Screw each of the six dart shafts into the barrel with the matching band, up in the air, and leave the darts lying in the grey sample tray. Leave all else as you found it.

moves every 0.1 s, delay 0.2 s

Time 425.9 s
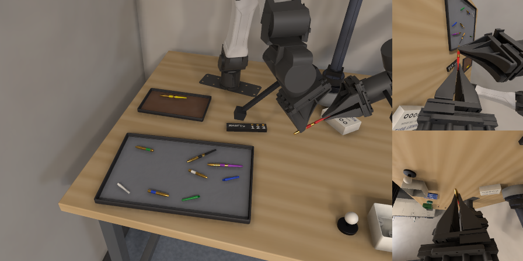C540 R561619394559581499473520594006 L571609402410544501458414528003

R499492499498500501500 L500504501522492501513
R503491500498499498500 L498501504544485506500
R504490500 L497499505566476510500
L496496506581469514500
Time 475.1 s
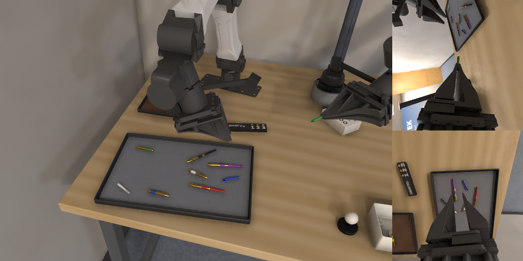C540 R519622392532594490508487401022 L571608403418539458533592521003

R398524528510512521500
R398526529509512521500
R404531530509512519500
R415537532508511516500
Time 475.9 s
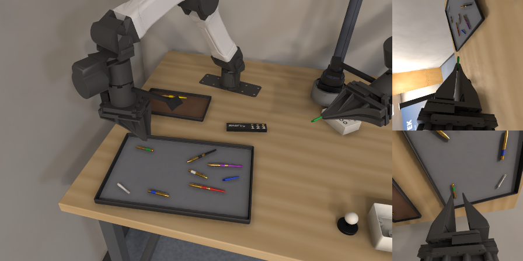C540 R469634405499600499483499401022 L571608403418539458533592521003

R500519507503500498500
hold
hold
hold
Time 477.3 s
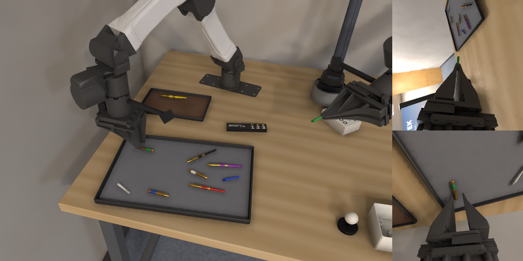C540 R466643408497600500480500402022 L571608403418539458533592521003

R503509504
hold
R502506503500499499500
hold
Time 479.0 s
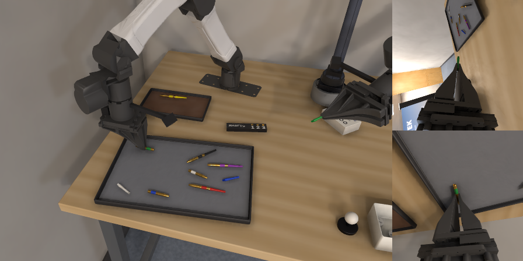C540 R468646410499600501481501402006 L571608403418539458533592521003

R572456444478493494500
R588464443478490491500
R598473451480489488500
R601478460482489487500
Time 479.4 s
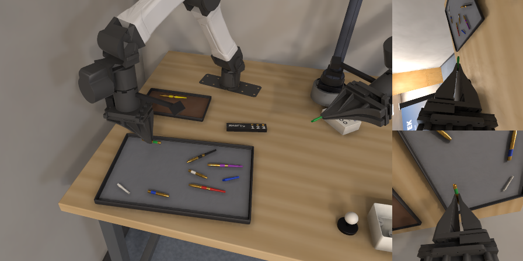C540 R473638405501600496482496402006 L571608403418539458533592521003

R600479469483490486500
R601477476484489485500
R602475483485489485500
R603474489486489484500
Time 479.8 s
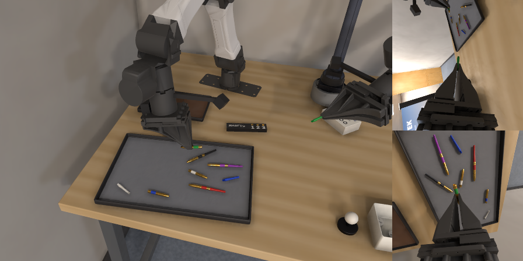C540 R498632393511598482494483402006 L571608403418539458533592521003

R602475497488489484500
R601475504490489484500
R594476511492490485500
R585477516494491487500
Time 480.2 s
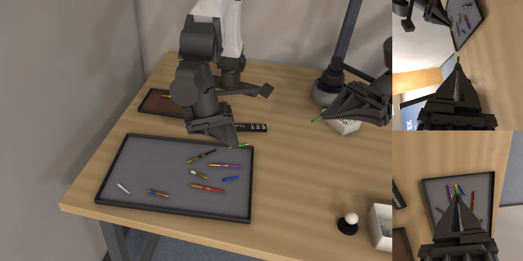C540 R528627390526593474505472404006 L571608403418539458533592521003

R567481518496493491500
R548486517498494494500
R530490512
hold
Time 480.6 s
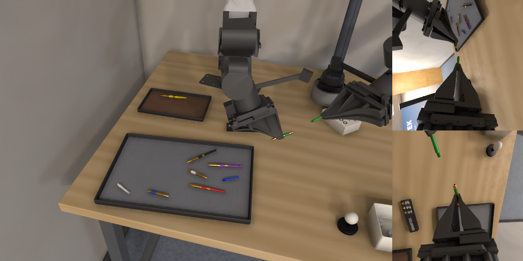C540 R549624393537589474512467406006 L571608403418539458533592521003

hold
hold
R503495501498500499500
hold
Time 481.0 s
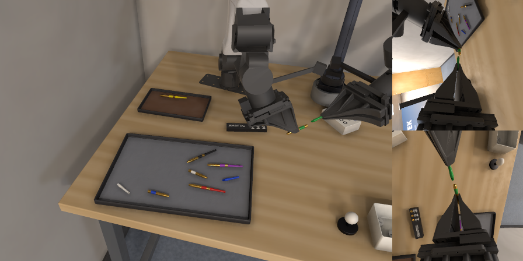C540 R558622397541588476515467407006 L571608403418539458533592521003

hold
R505494502498499498500 L501502501500500499500
R507493503498499496500 L501501501
R509492504498498495500 L501501501501500500500
R510491504499498494500
R510491504499498494500 L501500501
hold
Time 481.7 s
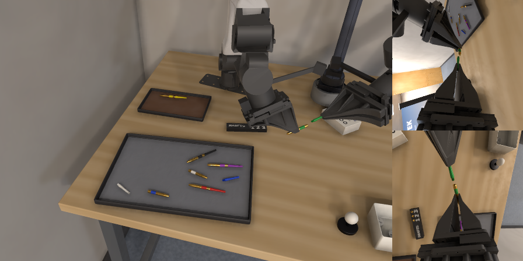C540 R559622397542588476515467407006 L571608403418539458533592521003

hold
hold
hold
hold
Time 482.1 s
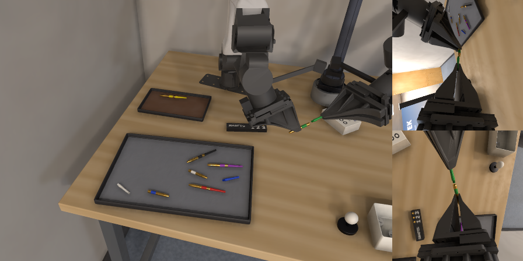C540 R560621397544587476514467407006 L571608403418539458533592521003

hold
R507492503499499496500
R509491503499498494500
R511489504499498493500
R512488504499497492500
R511489504
hold
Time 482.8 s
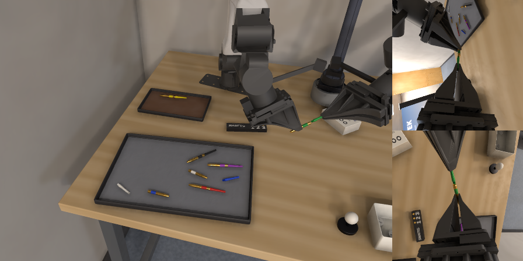C540 R560621397546586476514467407006 L571608403418539458533592521003

R509490504499498494500
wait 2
L499498502481509495500
L498496502460518490500
L498495503441527485500
L498494503426534482500
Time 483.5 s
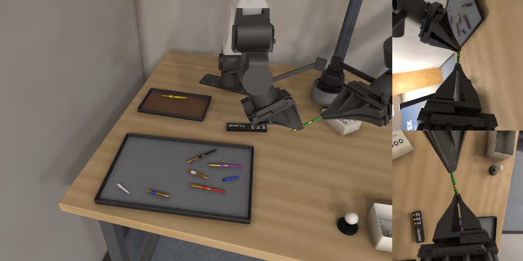C540 R561620397547585477514466407006 L571608403418539458533592520003

L498494503418538480500
L498495504413541479500
L498495504410543480500
L499497505408545480500
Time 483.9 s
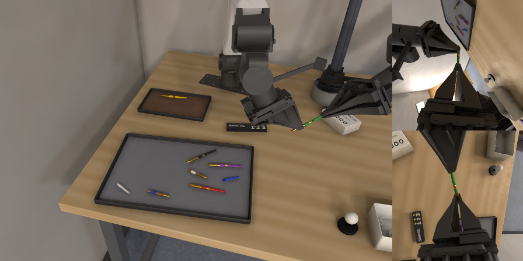C540 R561620397548585477514466407006 L570607403413529460544582463003

R508491503 L500500505407546480500
L501503505406547480500
L502506505406548480500
L503509504406548480500
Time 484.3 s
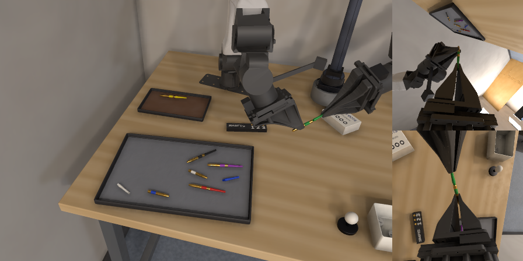C540 R561620397548585477514466407006 L570607404406521472534536413003

L503510503406547481500
L504511502407546482500
L504511502407544483500
L504511501408543484500
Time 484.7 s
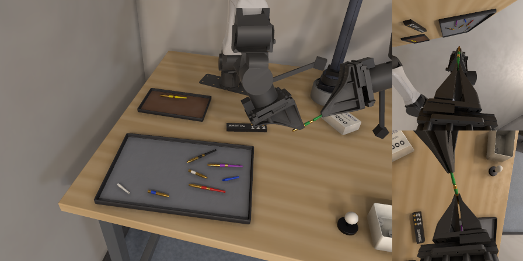C540 R561620397548584477514466407006 L570607404403522495494454411003

L504511499408541484500
R506492503499499496500 L505511497411537484500
R501497502499500500500 L505510496427529486500
R495501501499501505500 L504509495447520489500
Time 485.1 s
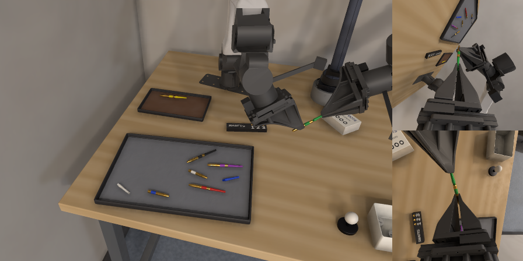C540 R561620397548584477514466407006 L571608404406533506466410471003

R494503501499501506500 L504507496
L503506497480506494500
hold
hold
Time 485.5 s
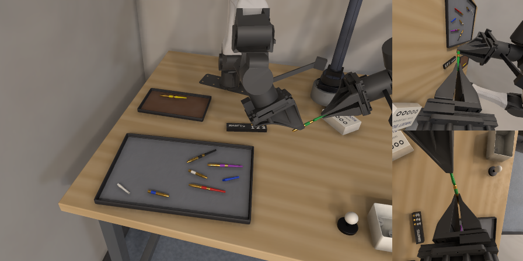C540 R561620397548585477514466407006 L571609404409542505460411520003

hold
R498497502499501501500 L499500500517493502513
R501495503499500499500 L497497503538487505500
R502494503499500498500 L496496504558479508500
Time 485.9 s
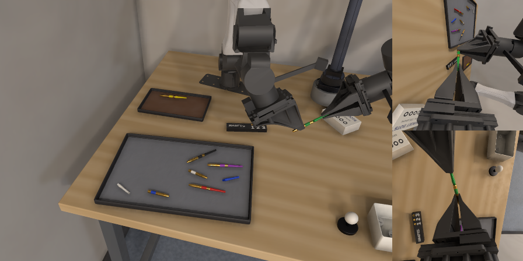C540 R561620397547585476515466407006 L571609404410544505459413528003

L495493505572473511500
L495491505580468513500
L495491505585465514500
L495491504587463514500
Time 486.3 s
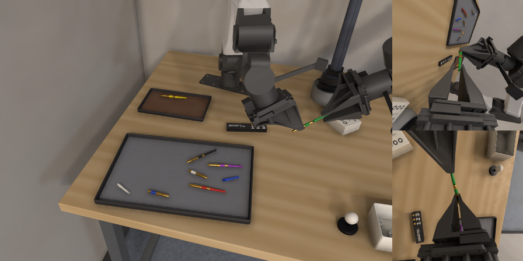C540 R561620397546585476515466407006 L572610404409540506459409498016

L496491503589461514500
L496492502590459515500
L497492501590457516500
L497492499590456517500
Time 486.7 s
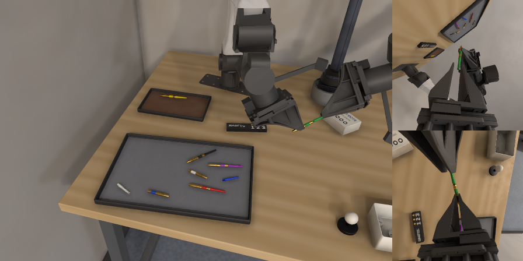C540 R561620397547585476515466407006 L571608405404527501481435426016

L497494497590455518500
L498497496590454518500
L499499496590453518500
L499500495589454519500
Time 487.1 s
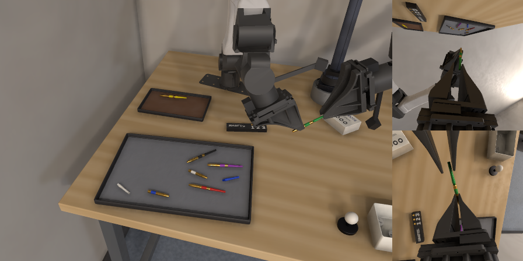C540 R561620397547585476515466407006 L571608405404522484516499401016

L499501494588454520500
L500504493587456520500
L501505493587457520500
L502506494586458521500
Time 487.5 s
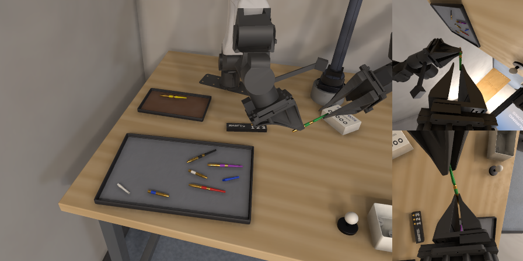C540 R561620397547585476515466407006 L570607405409525467541565436016

L502506495584461520500
L502506497568470516500
L502507499550479511484
L501506500
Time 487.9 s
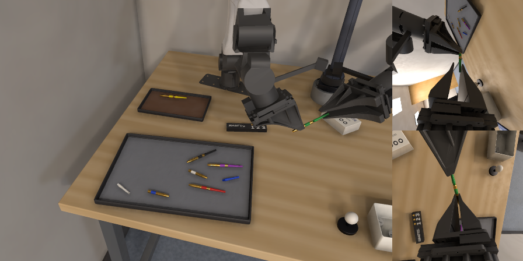C540 R561620397547585476515466407006 L570607404415535460537593505016

L500505500516494502500
L498499499489504498500
L497496498463514493500
L496494500441524487500
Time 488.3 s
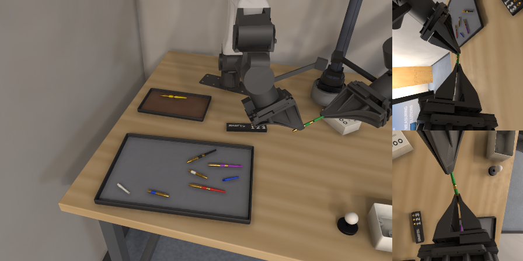C540 R561620397547585476514466407006 L571608404418542461528589536003

L496494502424533483500
L496494503414538482500
L496494503408542481500
L496494503405545481500
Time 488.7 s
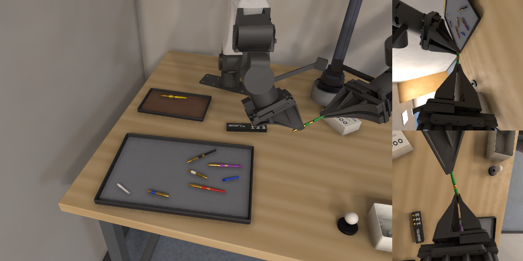C540 R561620397547585476514466407006 L571608404416537460537593507003

L496494504403547482500
L497495505401549483500
L497496506400551484500
L498499507401553484500
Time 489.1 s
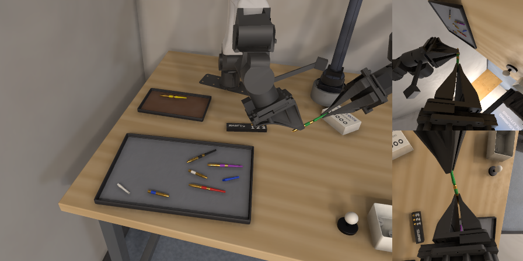C540 R561620397547585476514466407006 L571608404409525468540556427003

L499503507401554484500
L499504508402553485500
L499505508402553486500
L499505508403552486500
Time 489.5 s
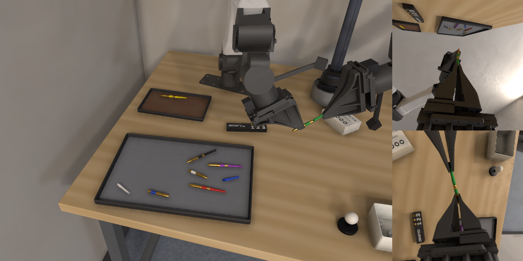C540 R561620397547585477514466407006 L571608404403523487508480402003

L500506507403550487500
L500506505403548486500
L501506503407544486500
L501506502424535488500
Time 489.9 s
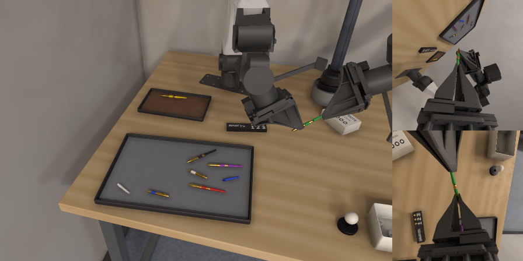C540 R561620398547585477514467407006 L571609404404529501476424439003

L501506502445525490500
L501506502
hold
R502494500
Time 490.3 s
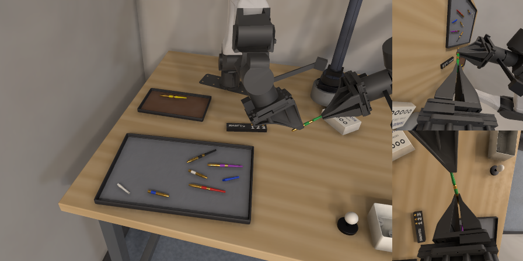C540 R561620398547585477514467407006 L571609403409541505460410515003

L501506502
L501505503500501497513
L498501505518496501500
L496497507538489505500
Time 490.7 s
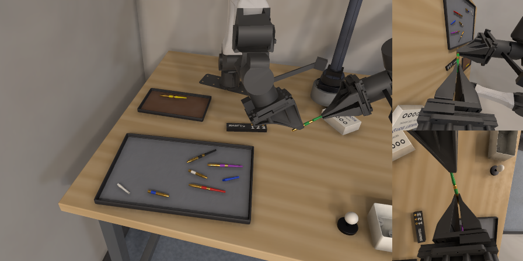C540 R561620398547585477514467407006 L571609403410543504459413528003

L495495507558481509500
L495492507571474511500
L494490506580469513500
L495490505584466514500
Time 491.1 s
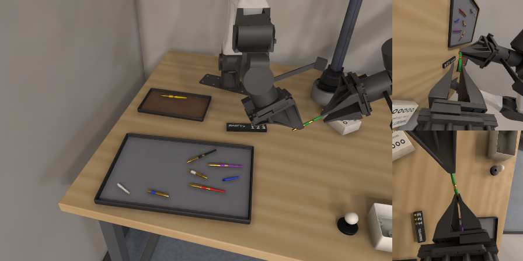C540 R561620398547585477514467407006 L571610404409541506459409505016

L496490505587464514500
L496490504588462515500
L496491502590460515500
L497491500590458516500
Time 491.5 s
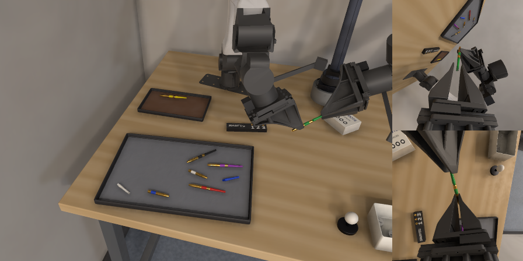C540 R561620398547585477514467407006 L571608405404529503475424440016

L497492499591457517500
L497494498590455517500
L498496497590454518500
L498499496589454518500
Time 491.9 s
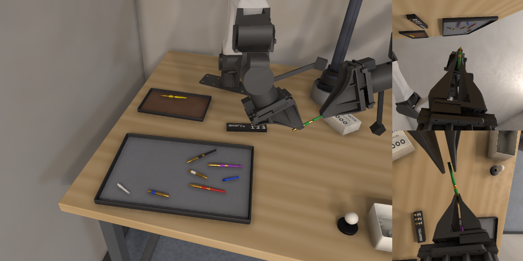C540 R561620398547585477514467407006 L571608405403522489507482402016

L499499495588454519500
L499501494588455520500
L501503494588456520500
L501504494587457520500
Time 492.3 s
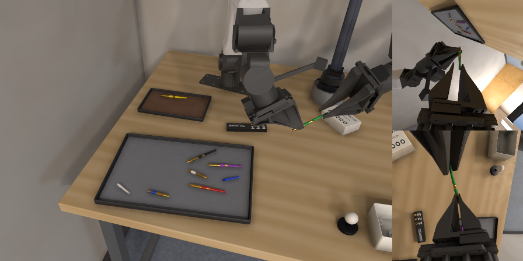C540 R561620398547585477514467407006 L570607405406522473534543417016

L502505494587459520500
L503506495584462520500
L503505497568470516500
L502505499550479511484
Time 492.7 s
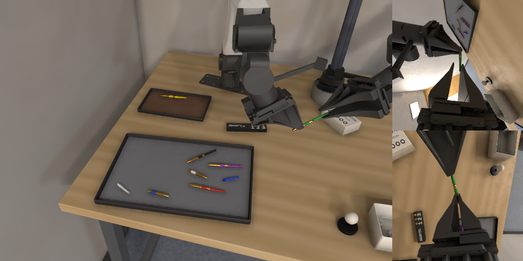C540 R561620398547585477514467407006 L570607404414532461540591487016

L502505500
L500500499515493504500
L499497499489504499500
L497494499463514493500
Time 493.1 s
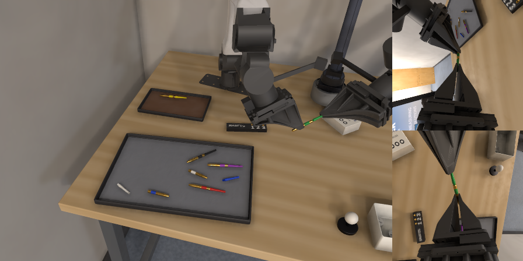C540 R561620398547585477514467407006 L570608404418541461528589535003

L497493500441524488500
L496493503424532484500
L496492503414538482500
L496492504408542481500
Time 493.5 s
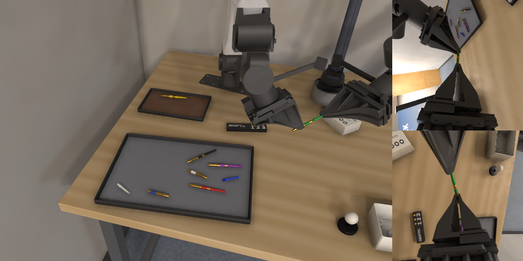C540 R561620398547585477514467407006 L570608404416538460535593515003

L497492504404544482500
L497493504402547482500
L497494505400549483500
L497495505399550484500
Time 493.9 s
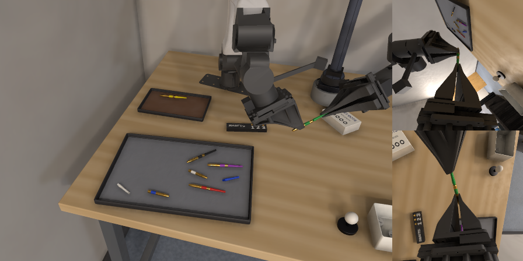C540 R561620398548585477514466407006 L570608404410527465543570443003

L498499506400552484500
L499503507400553484500
L499504507401552485500
L499505507402552486500
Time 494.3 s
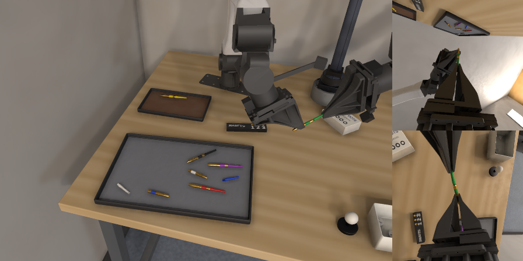C540 R561620398548585477514466407006 L571608404404522483518500402003

L500505507402551487500
L500506507403549487500
L500506505402547487500
L501506504406544487500
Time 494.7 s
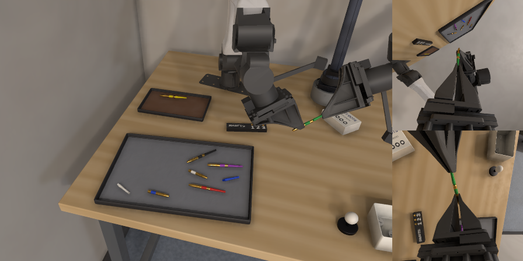C540 R561620398548585477514467407006 L571608404404527500480430431003

L501505502423534488500
L502505501444524491500
hold
L501504501
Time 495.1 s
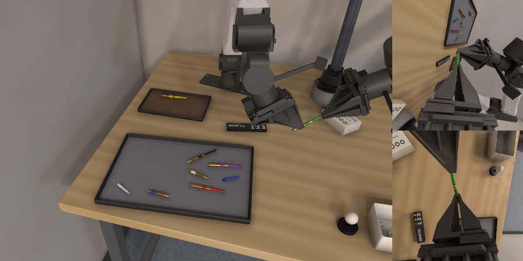C540 R561620398547585477514467407006 L571608404408539506461408504003

hold
hold
L499501504517496501513
L498498506538488505500
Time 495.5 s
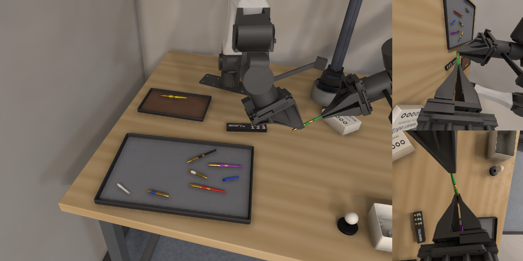C540 R561620398547585477514467407006 L571608404410543504460413527003

L497497506558480508500
L496495506572474510500
L495492506580469512500
L496491505584466513500
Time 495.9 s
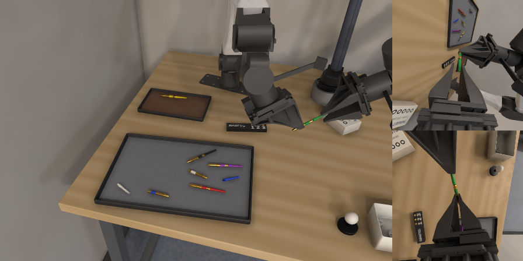C540 R561620398547585477514467407006 L571609404409541505459409505016

L496491505587464514500
L496490504588462515500
L496489502589459516500
L496489500590458517500
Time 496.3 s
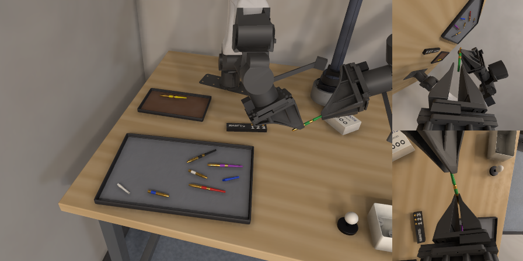C540 R561620398547585477514467407006 L571609405405530503474424440016

L496491499591456518500
L497493498591455518500
L498495497590454519500
L499498496590454519500
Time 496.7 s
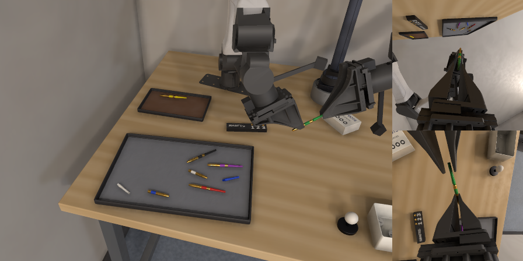C540 R561620398547585477514467407006 L571608405403522489507482402016

L499499495589454520500
L499500494588455520500
L501503494587456520500
L501504494587457520500
